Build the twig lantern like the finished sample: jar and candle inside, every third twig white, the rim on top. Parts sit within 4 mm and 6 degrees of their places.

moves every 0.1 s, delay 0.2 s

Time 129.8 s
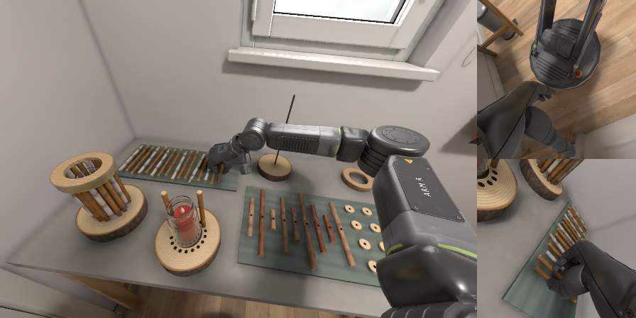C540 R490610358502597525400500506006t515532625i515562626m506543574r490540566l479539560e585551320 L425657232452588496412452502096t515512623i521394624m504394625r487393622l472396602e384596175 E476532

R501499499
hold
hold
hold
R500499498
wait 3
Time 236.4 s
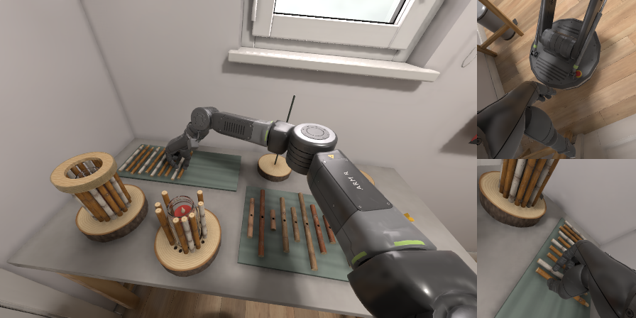C540 R453610362500600500400500504006t515532624i515562625m507543574r490541566l479540559e545556326 L425657232452588496412452502096t515512623i521394624m504394625r487393622l472396602e384596175 E476532

R501513494
R502513494
R502507497
R504504498
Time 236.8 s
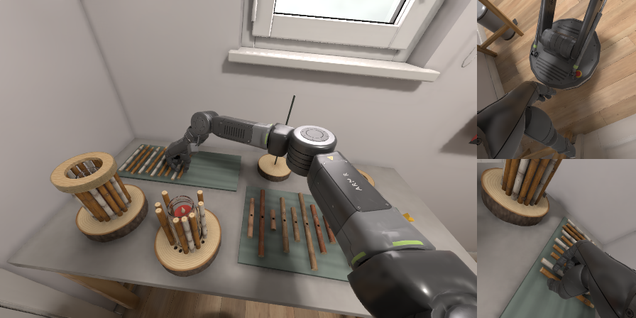C540 R453614360500600500400500504006t515532624i515562625m507543574r490541566l479540559e546557326 L425657232452588496412452502096t515512623i521394624m504394625r487393622l472396602e384596175 E476532

R505503498
R504502499
hold
hold
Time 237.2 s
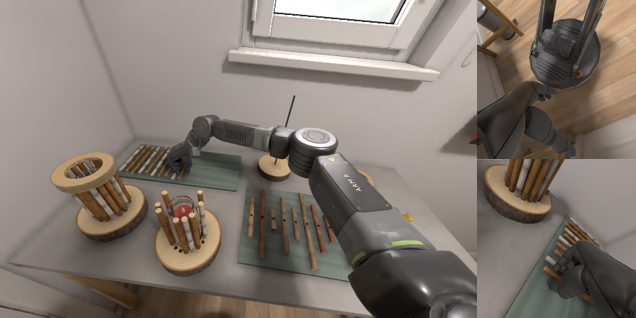C540 R454615360500600500400500504006t515532624i515562625m507543574r490541566l479540559e547558326 L425657232452588496412452502096t515512623i521394624m504394625r487393622l472396602e384596175 E476532

Rt500503500i500498500
Rt500505500i501496500
Rt500505500
Rt500505500i501496500
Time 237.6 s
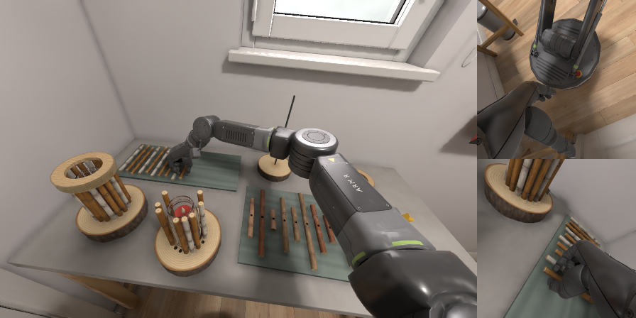C540 R454616360500600500400500504005t515533624i515562625m507543574r490541566l479540559e547558326 L425657232452588496412452502096t515512623i521394624m504394625r487393622l472396602e384596175 E476532

Rt500503500i500496500
Rt500503499i500497499m500500499r500500499
R501499498m500500498r500500498l500500499
R501499492t500506499i500496499m500500497r500500497l500500498e502495501
R500499484t500506499m500500497r500500497
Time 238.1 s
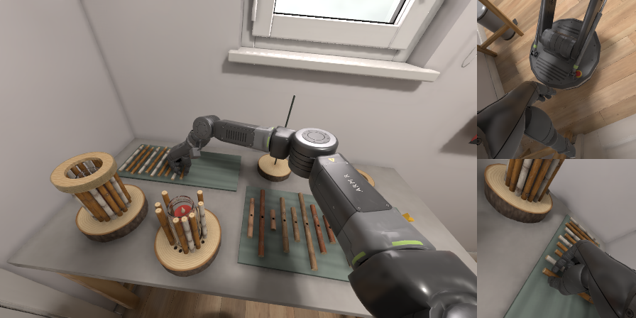C540 R454615360500600500400500504000t515536625i516558625m507543574r490541566l479540559e547558326 L425657232452588496412452502096t515512623i521394624m504394625r487393622l472396602e384596175 E476532

R500499479m500500497l500500498
R501500479
R501500485
R501500491t501502499
